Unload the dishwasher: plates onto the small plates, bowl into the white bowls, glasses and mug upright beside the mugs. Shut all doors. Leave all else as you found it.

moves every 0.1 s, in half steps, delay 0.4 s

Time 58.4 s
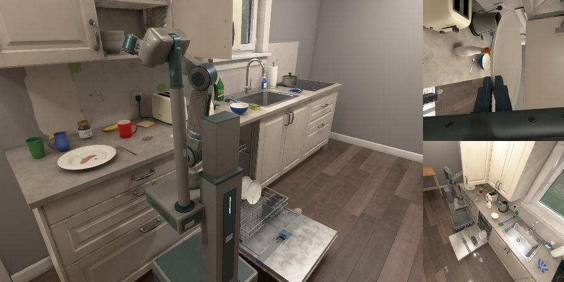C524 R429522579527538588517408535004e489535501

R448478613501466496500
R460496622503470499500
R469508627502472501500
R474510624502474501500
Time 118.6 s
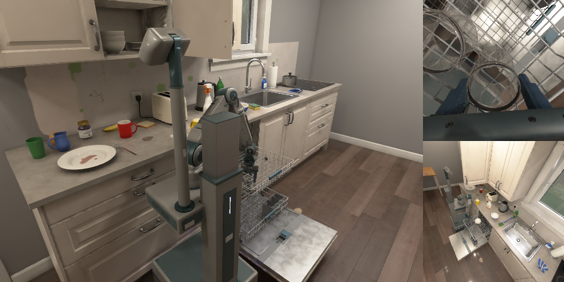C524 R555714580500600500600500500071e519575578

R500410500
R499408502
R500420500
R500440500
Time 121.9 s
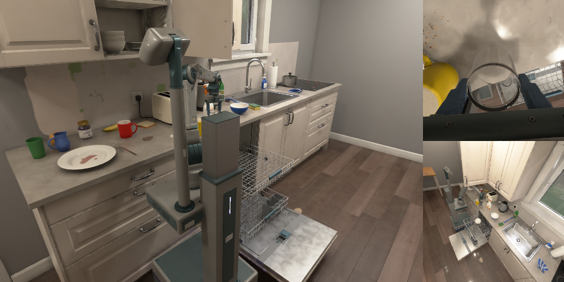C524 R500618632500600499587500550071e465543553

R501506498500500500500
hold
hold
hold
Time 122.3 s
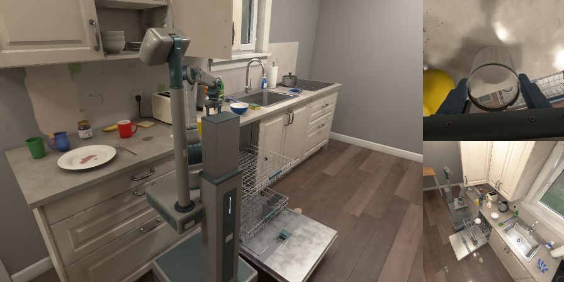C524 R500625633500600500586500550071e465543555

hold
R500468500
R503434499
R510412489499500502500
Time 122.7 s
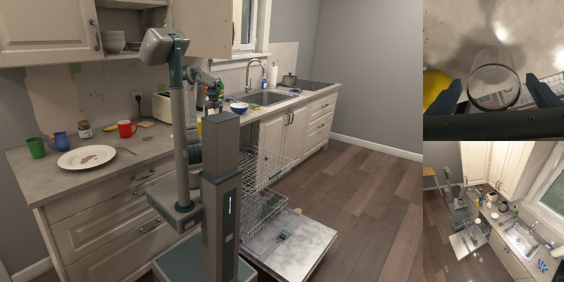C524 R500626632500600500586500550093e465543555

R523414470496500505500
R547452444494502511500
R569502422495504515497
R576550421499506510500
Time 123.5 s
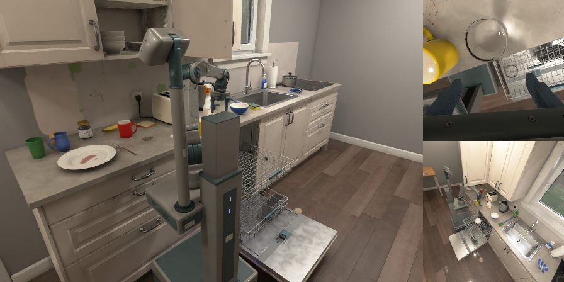C524 R511611620492600497587508549090e471540547

R543620462502520494500
R539622467502522494500
R536622468502524494500
R536622468500524494500
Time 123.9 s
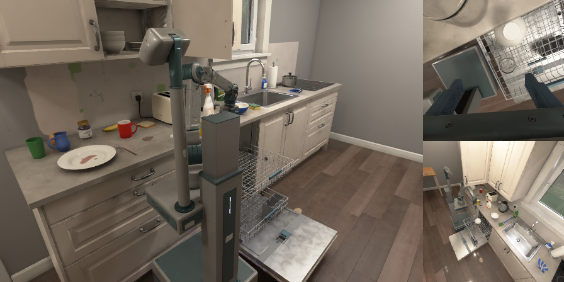C524 R525635608494600502592504540090e475539547

R533622471498526495500
R531620473497528497500
R528612476496528499500
R522594480496524499500e538554560
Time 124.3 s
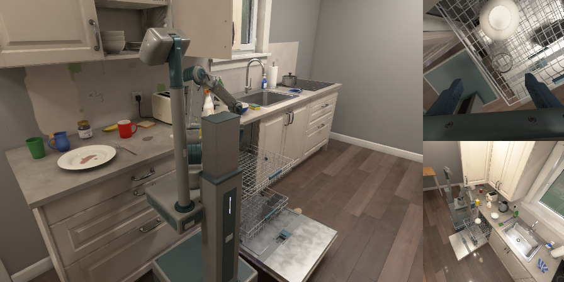C524 R533661601498600503597501524090e478546560

R515570486496520499500e528544546
R509538493e515524524
hold
hold
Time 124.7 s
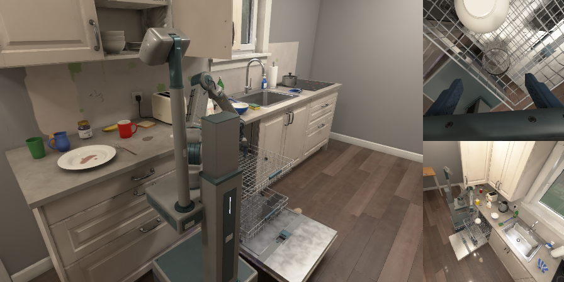C524 R538682597500600501600500507090e485554572

hold
R498522499
R498548499
R497568501
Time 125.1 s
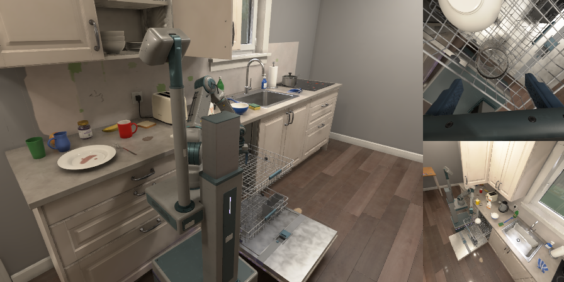C524 R540689595500600500600500500090e489560578

R499572502
R498568499
R498558499
R498550499e528534516
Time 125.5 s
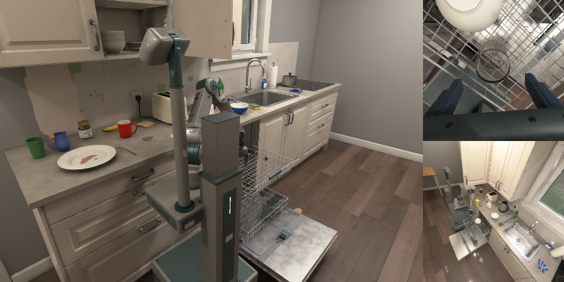C524 R539696595500600500600500500090e491563580

R500544500e523532514
R500528500
hold
hold
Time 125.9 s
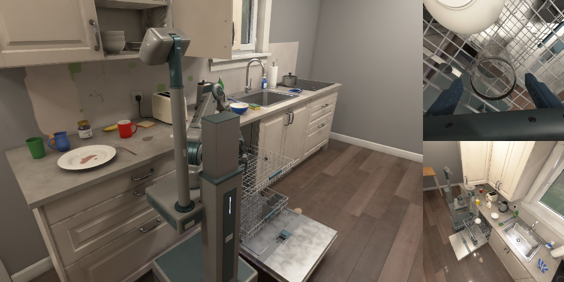C524 R539709596500600500600500500090e499571584

hold
R500500500500500500460
R500500500500500500460
R500500500500500500460
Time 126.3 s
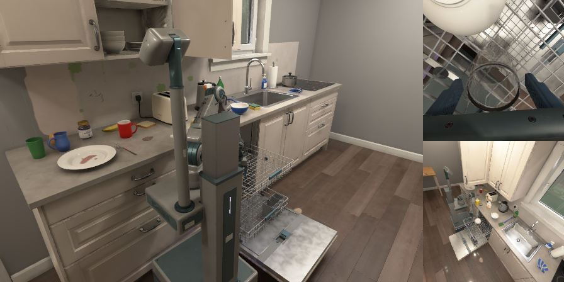C524 R539714596500600500600500500090e503575586

R500500500500500500490
R500486500500500500490
R500464500500500500490
R502438501
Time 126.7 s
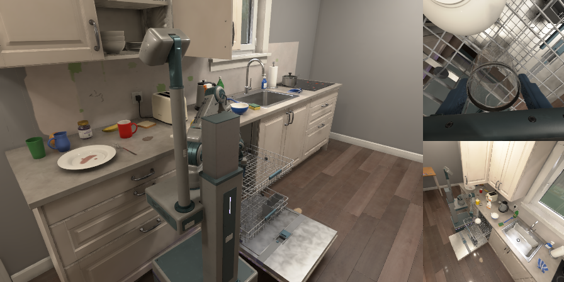C524 R539714596500600500600500500071e503575586

R500420500
R500410500
R500406500
R500414500
R500430500
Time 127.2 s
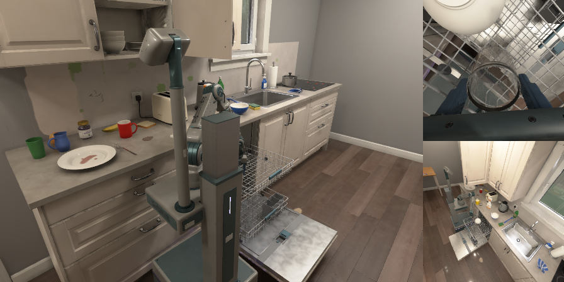C524 R539705596500600500600500501071e496568583

R500454500
R500478500
hold
hold
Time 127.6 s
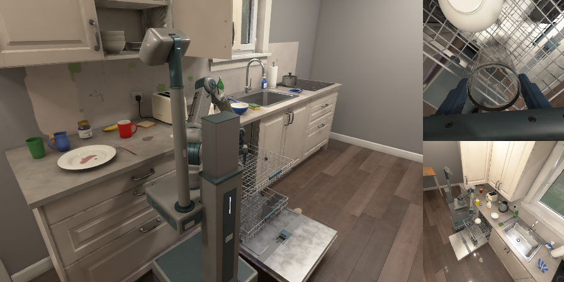C524 R539687595500600500600500501071e488558576

hold
R502470513500494500500e482492496
R503438527498488499500
R503406539497482497500
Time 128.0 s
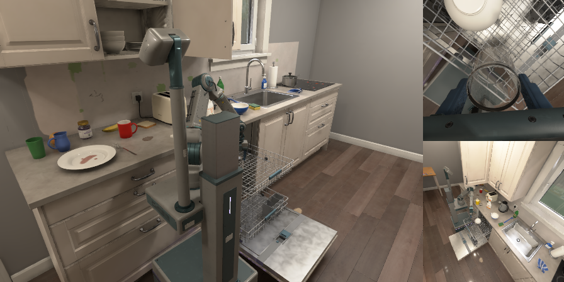C524 R539683595500600500600500501071e486557574

R504390544495478496500
R503378547495476496500
R501378551492476497500
R500378555493478495500
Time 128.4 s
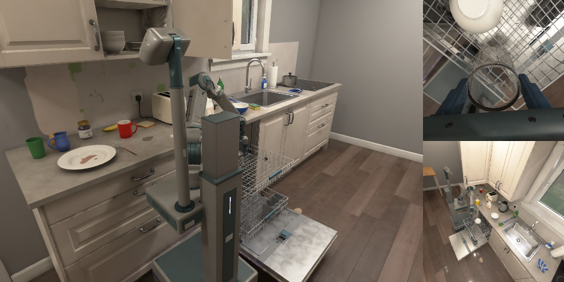C524 R539675599501600499600499506071e483555573

R498382561493480495500e480494491
R492386567494480494500
R486392576492482493500
R481402586496484494500
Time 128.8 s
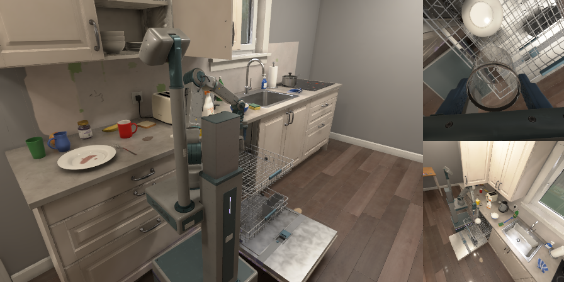C524 R540650609504600495597497523071e476549566

R475414597501486498500
R467432607506488502500
R456452614508490507500
R449482611512488513500
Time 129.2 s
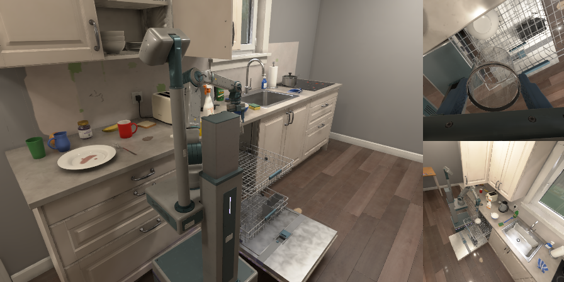C524 R538626623510599490593494536071e473549565

R449510597513484517500
R466538560508488513500e508532532
R484552526504494506500e495518520
R496550505
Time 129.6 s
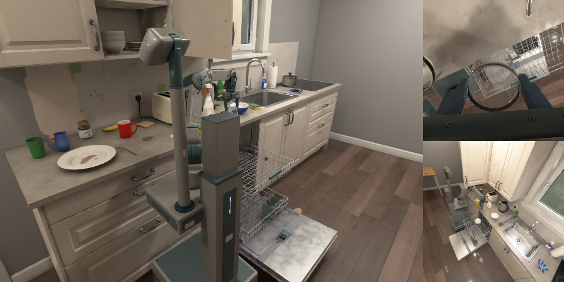C524 R529614645508600494590496544071e475555574

R500534500502498501500
R503518499
R500506500500500500522
hold
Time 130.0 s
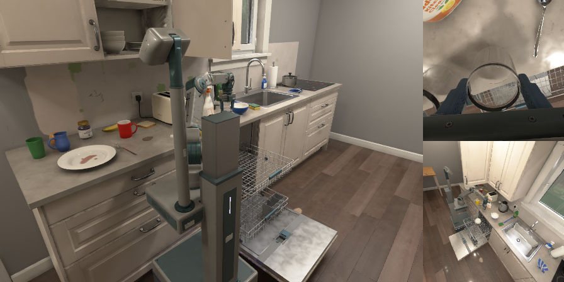C524 R523622656500600500587500550071e477562581

hold
hold
hold
hold
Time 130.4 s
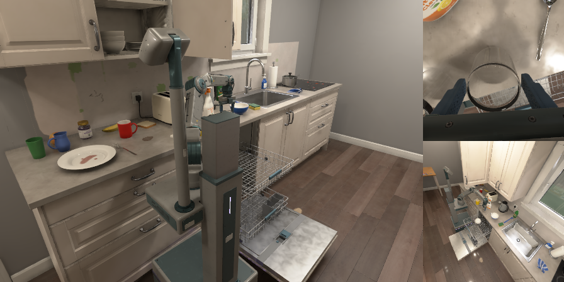C524 R523625656500600500586500550093e476562581

R500468500
R501434498
R505412491506496494500
R508412482511490487500
R515426463516482474500
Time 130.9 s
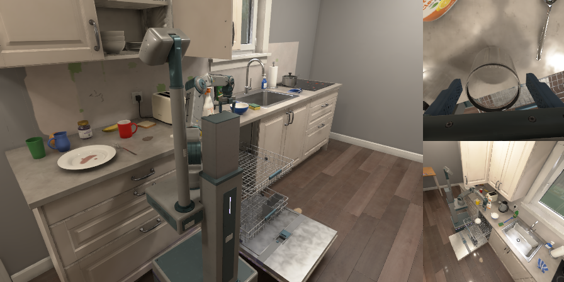C524 R523624656500600500586500550093e477562581

R526450443518478460516
R531480428516472455500
R533502425510470453500e456438389
R533530429506466451500e467454400
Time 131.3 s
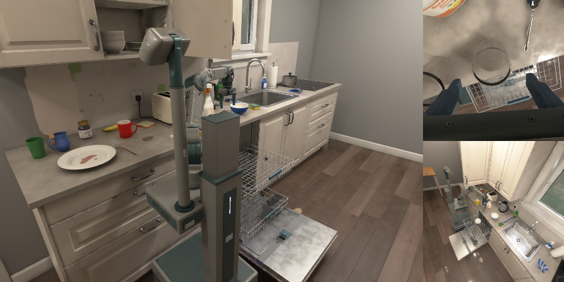C524 R525607652509599507582488555093e474554573

R530550432502464452500e480464411
R529570436499460455500
R526580443495458460500
R522586455495452466500
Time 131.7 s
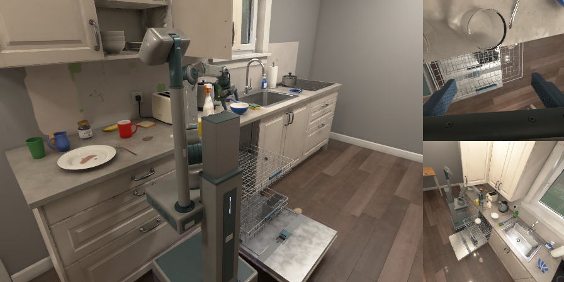C524 R532606638538590522560458568109e465541550

R518586466495450473500
R517588476493448477500
R518588485492446480500
R517588493493444485500
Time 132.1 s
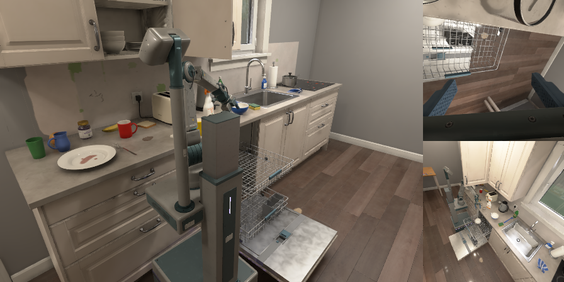C524 R537619627553578533528447580109e465537540

R518588498496442488500
R511586504499442496500
R504584508501442503500
R502580507504444512500
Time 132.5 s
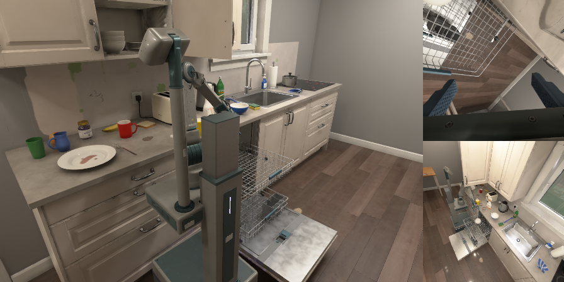C524 R542640623548571551482451585109e467539547

R500582506504444520500
R501586504503448529500
R501590503498454535500
R503596499496460541500
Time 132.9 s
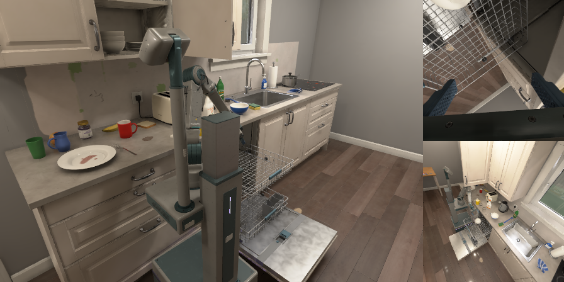C524 R543656624528571565452452573109e476544558

R505602493492464546500
R508602488491470545500e601622552
R509594486491476539500
R506578487493482532500
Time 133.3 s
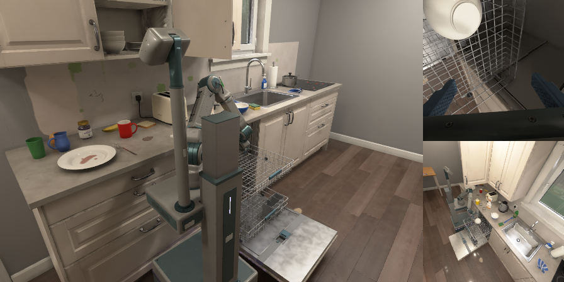C524 R543677624483572567442438552109e501564577

R508558490497486522500
R504532495498492512500
hold
hold
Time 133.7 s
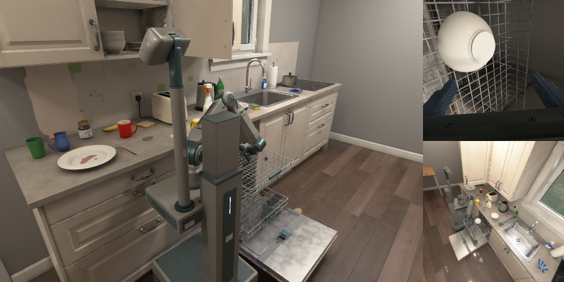C524 R545697621451566557452425547109e520587585

hold
R483522488
R464544477
R457556479
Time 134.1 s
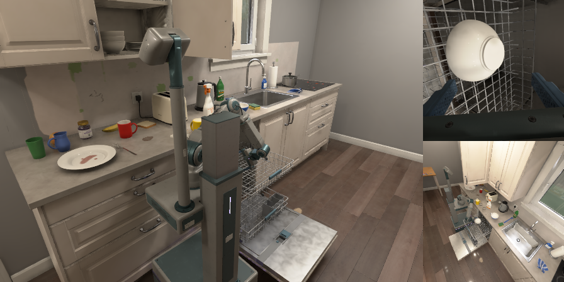C524 R545701621446564554455423545109e524593586

R464554488
R472548501
R480542510
R490524509
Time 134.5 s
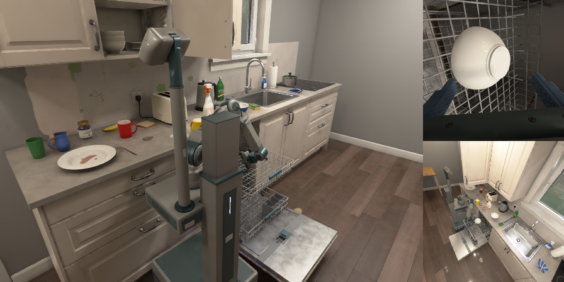C524 R540708617446564555455423546109e524596587

hold
R500500500
hold
R497500501
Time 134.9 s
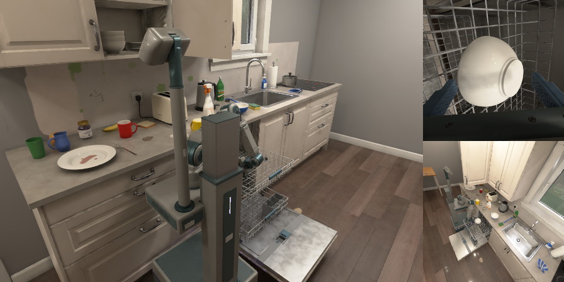C524 R535716618446564554455423546109e524602589

R494502506
R490506511
R487510512
R488510511
R496512505
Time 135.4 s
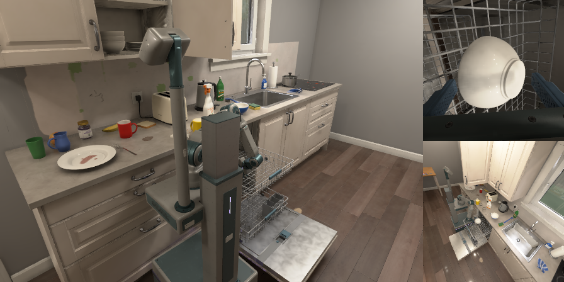C524 R535717619446564555455423546109e524602590

R503514499
R503512497500502500500
R500506500
R494508506
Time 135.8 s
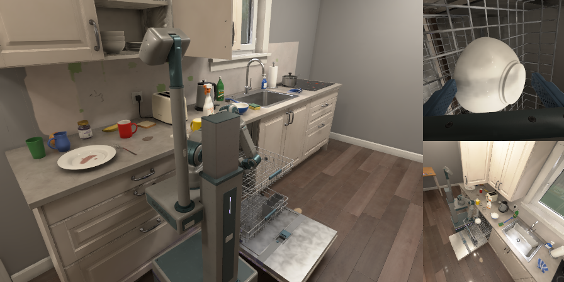C524 R533718621446564554455423546110e523603590

R490512511
R487514512
R490510511
R496494505504500501500
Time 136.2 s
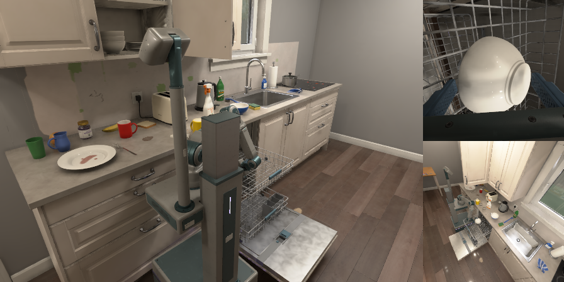C524 R533721621447564555455423546109e523605591

R503474499507500505500
R506460494512500513500
R505458493517500519500
R504454495524500523500
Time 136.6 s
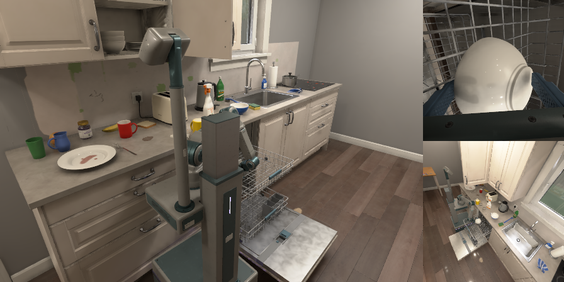C524 R531723623446564555455423546110e522607592

R503450497527500526500
R497450503529500527500
R490452509527500526500
R483460517522500521500
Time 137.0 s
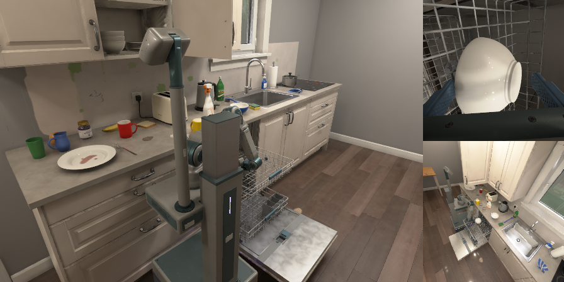C524 R532715622441553561463415538110e526605589

R477470524516500516500
R471480530511500510500
R471488530506500506500
R480494521
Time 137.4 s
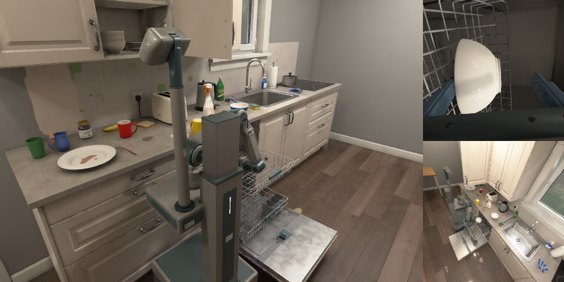C524 R531705623433529569480404521110e535607583

hold
hold
hold
hold
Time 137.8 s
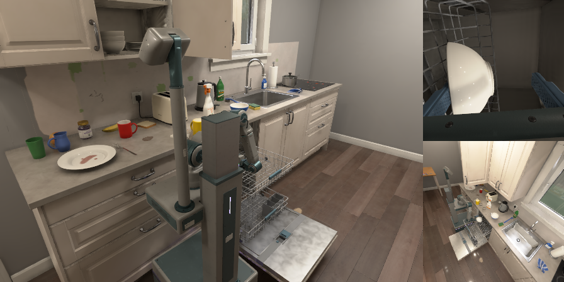C524 R525701629431519570487402514110e534608584

R500500500500500500460
R500500500500500500460
R500498500500500500460
R501498498500500500460
R501500498500500500460
R500500500500500500463
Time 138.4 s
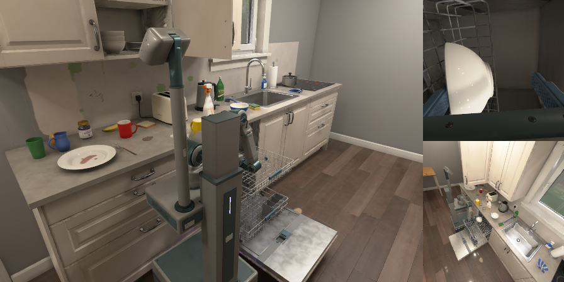C524 R525701629431519570487402514089e534608584

hold
hold
R501498498
R501486496
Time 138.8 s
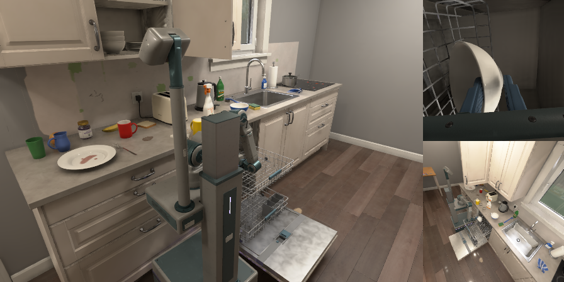C524 R525701629431519570487402514028e534608584

R504470495
R505462493
R508460490
R517454481
